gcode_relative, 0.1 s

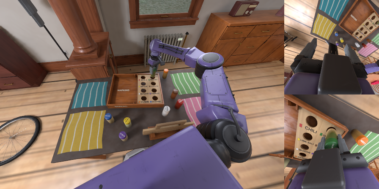R 624 -372 112, 0 -1 -100, 26 -97 1, 39. L 536 149 541, 0 0 -100, 0 -100 0, 94. Base. Head -25 55. Camera 116 -31 641, 52 -24 -82, -42 -91 0

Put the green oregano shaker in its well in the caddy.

T1 G91 G1 X0.0 Y0.0 Z0.0 A0.0 B0.0 C0.0 S34.7
